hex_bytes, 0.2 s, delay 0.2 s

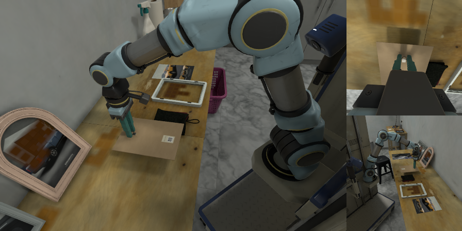R -183 484 424, 1 100 1, 24 -1 97, 15. Camera 1205, -5 70 71, 100 7 0

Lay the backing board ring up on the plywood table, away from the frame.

83D5AC80680F80E7EEFEE
